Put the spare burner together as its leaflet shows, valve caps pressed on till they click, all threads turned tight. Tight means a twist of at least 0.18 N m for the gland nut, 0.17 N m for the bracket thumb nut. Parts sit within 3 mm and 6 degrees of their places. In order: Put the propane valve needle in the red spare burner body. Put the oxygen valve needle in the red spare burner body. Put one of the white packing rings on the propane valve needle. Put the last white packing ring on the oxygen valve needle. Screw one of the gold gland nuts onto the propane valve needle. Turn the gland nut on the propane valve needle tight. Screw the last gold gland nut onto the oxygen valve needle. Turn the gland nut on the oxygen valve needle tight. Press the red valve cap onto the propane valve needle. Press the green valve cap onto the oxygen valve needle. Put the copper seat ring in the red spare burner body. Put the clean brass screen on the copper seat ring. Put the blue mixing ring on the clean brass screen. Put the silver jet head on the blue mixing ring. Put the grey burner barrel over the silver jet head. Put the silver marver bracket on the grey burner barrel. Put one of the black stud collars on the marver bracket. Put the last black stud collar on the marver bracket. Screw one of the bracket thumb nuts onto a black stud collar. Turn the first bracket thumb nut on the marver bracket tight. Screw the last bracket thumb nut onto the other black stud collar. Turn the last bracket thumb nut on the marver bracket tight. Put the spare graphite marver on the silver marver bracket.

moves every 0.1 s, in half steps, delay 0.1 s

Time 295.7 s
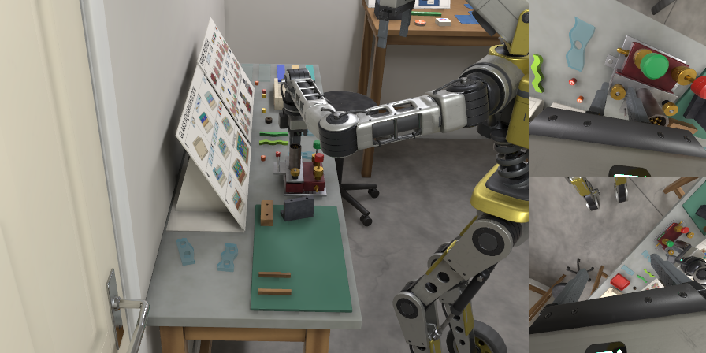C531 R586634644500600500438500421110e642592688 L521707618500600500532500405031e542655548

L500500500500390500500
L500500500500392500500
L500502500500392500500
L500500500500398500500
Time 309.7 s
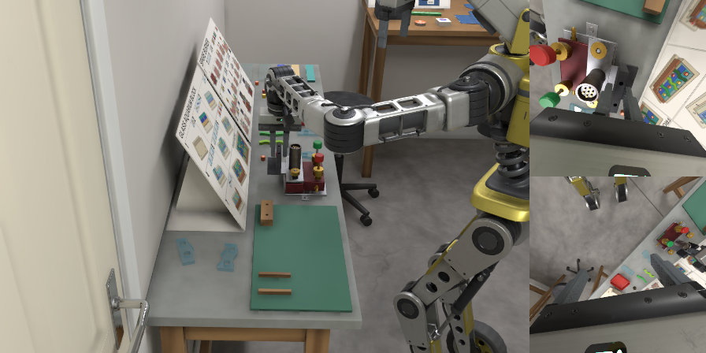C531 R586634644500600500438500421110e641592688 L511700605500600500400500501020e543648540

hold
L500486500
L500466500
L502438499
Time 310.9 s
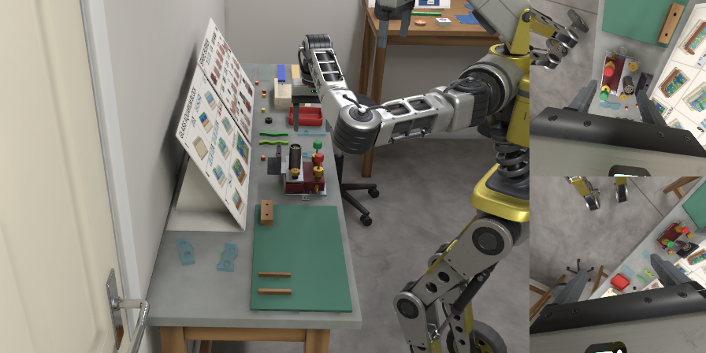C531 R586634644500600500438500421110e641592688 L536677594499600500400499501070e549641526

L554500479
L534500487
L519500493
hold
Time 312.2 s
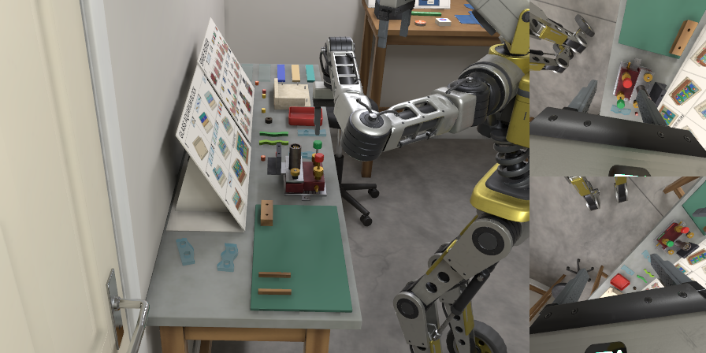C531 R586634644500600500438500421110e642591688 L544676591500600500400500501070e552641522

done
